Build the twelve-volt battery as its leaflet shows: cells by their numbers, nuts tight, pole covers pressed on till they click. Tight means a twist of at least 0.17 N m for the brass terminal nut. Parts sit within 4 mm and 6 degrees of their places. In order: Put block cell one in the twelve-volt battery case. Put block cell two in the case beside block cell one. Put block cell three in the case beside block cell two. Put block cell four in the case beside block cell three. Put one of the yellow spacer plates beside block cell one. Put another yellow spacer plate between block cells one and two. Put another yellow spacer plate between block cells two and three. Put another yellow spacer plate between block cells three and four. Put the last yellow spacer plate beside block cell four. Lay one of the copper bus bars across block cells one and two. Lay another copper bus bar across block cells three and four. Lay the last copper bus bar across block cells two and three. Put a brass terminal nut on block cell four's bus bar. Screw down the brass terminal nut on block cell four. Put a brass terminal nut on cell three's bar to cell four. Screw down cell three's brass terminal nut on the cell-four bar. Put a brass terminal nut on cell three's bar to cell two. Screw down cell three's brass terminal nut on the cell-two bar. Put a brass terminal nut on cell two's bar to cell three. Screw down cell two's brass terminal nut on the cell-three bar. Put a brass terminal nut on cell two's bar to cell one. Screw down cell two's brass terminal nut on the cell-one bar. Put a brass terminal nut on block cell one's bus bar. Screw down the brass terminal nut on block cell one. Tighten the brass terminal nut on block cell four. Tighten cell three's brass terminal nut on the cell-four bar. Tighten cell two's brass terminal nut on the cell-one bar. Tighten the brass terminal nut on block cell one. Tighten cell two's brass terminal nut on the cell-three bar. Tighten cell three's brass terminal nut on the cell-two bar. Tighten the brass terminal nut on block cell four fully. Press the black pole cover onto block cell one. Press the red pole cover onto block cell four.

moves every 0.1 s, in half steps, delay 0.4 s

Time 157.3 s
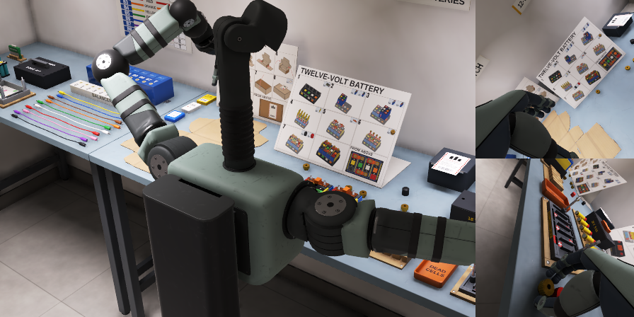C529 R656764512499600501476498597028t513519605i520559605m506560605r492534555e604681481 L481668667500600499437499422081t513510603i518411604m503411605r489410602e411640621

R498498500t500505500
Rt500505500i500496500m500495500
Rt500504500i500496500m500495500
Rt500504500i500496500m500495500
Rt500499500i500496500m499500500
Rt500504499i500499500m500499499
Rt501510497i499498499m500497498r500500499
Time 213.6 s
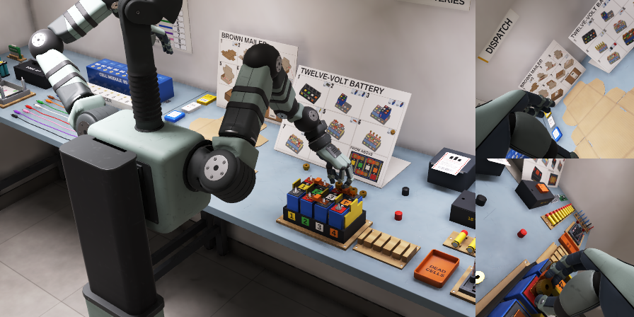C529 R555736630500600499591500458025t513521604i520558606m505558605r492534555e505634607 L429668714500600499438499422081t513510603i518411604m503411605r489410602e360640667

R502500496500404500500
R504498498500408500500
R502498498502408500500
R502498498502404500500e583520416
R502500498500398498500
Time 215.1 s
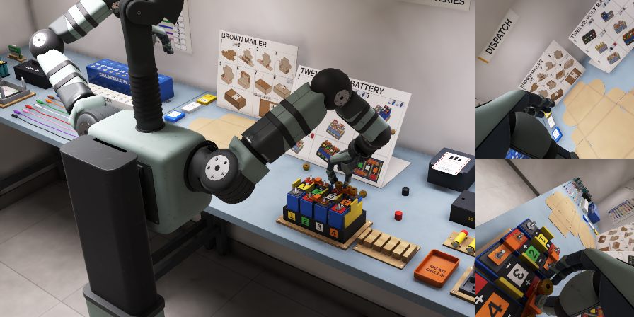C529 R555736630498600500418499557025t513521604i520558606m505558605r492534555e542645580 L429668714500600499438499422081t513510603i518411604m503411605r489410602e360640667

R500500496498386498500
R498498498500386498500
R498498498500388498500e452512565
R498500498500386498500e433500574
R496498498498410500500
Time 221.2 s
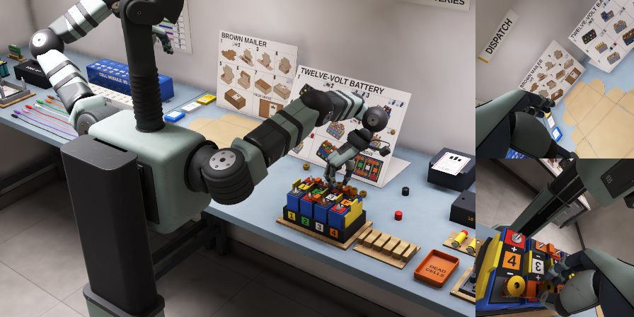C529 R555737630498600499403498478014t513526604i520552606m505554605r492536547e535665603 L429668714500600499438499422081t513510603i518411604m503411605r489410602e359640667

R498500498500420500500
R498498500500396500500t500496500i500504500m500504500
R498498498500388498500m500503500
R498498498502386498500m500502500
R498500496500386500500i500503500r500499503
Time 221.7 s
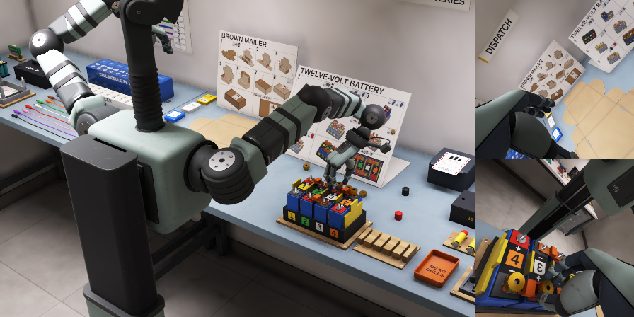C529 R555736630499600500408499461017t513525604i520553606m505556605r492536547e533662604 L429668714500600499438499422081t513510603i518411604m503411605r489410602e359640667

R500500496500386500500i500502500r500498505
R500500496500386500500r500498506
R500500498500388500500e453446486
R500500496502388498500r500500503e491448471
R502498496500386498500r500500502e502446460
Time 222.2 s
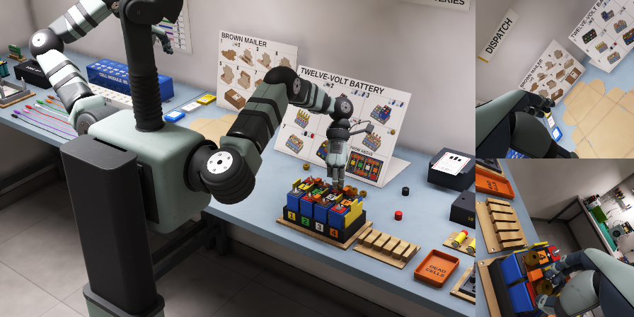C529 R555736630499600499495499400024t513521604i520558606m505559605r492536549e510649615 L428668714500600499438499422081t513510603i518411604m503411605r489410602e359640667

R502496498500384498500
R500498498500386500500
R498498498502386500500r500500501
R500500498502390500500
R500500498502394500500
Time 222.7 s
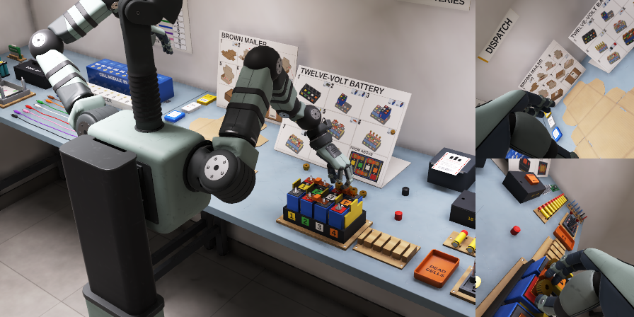C529 R555736630500600499579500438025t513521604i520559606m505559605r492534554e505637609 L428668714500600499438499422081t513510603i518411604m503411605r489410602e360640667

R502500496500400500500
R504498496500406498500
R502498496502406498500
R500500498500402500500
R502500498500400500500
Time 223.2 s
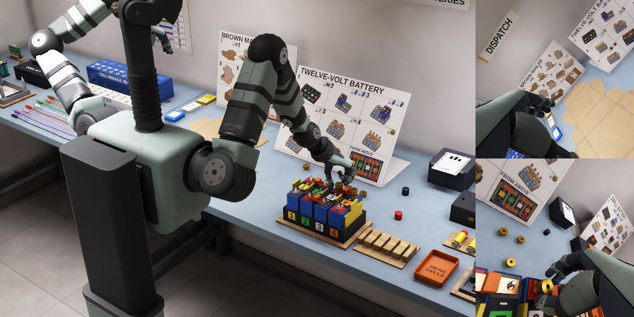C529 R554737630499600500589501545025t513521604i520559606m505559605r492534556e514625592 L428668714500600499438499422081t513510603i518411604m503411605r489410602e360640667

R502500498500394500500
R500498498502388500500
R500498498502386500500
R500498498500384500500
R500500498500384500500
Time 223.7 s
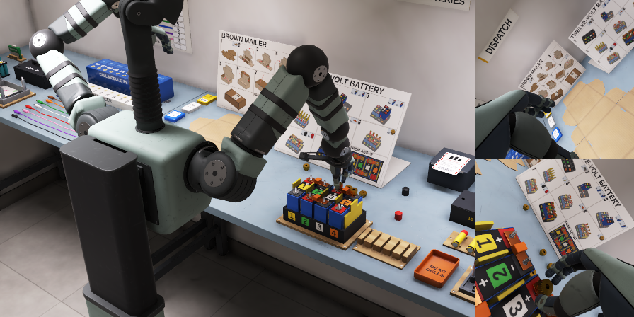C529 R555737630499600500521500598025t513521604i520559606m505559605r492534556e533630574 L429668714500600499438499422081t513510603i518411604m503411605r489410602e360640667

R498500498500384500500
R498500496500386500500
R498498496500386498500
R500498498500388498500
R500498498500386498500
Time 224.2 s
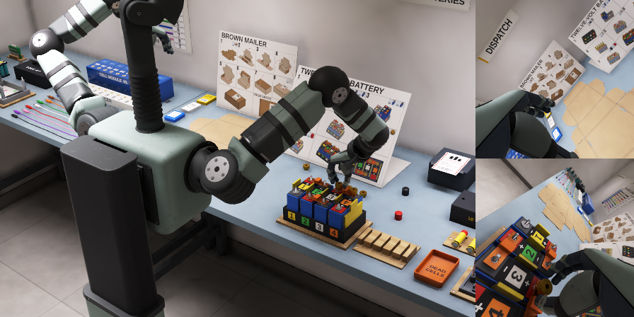C529 R555736630498600500424499565025t513521604i520559606m505559605r492534556e542645580 L429668714500600499438499422081t513510603i518411604m503411605r489410602e360640667

R500500498498386498500
R498498498498386498500e471538559
R498500498498388500500e454512564
R498500498500394500500e434492570
R496498498500412500500e433492562
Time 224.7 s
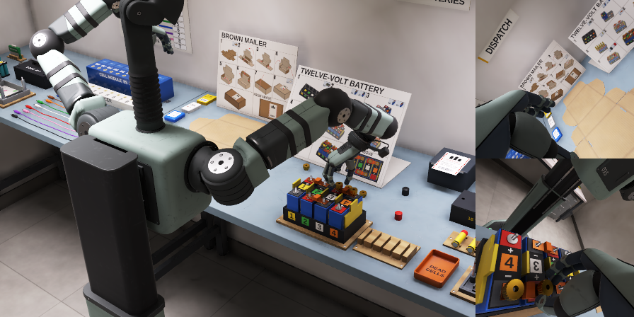C529 R555736630499600500403499475025t513521604i520559606m505559605r492534556e543660590 L429668714500600499438499422081t513510603i518411604m503411605r489410602e360640667

R498494498500454498500
R500498496500486500500
hold
R501500494500502500500
R500500496t500502500i499496500m500498500
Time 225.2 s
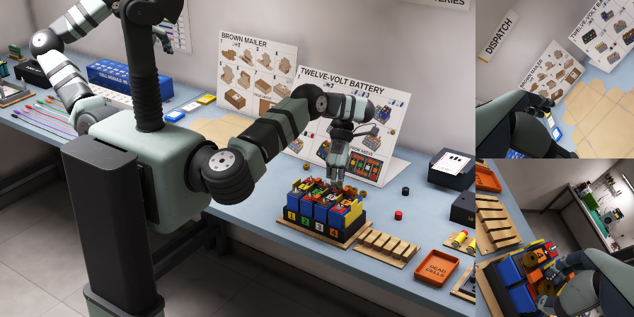C529 R555736630500600499471499404025t513521604i520559606m505559605r492534556e528662609 L428668714500600499438499422081t513510603i518411604m503411605r489410602e360640667

R497500494500506500500t500505500i499494500m500496500
R499502494500516500500i500494500m500496500e505492493
R501502494500534500500t500504500m500496500
R499500494500556500500m500499500
R499500494502584500500t501513496i499492498m500494498r500500498
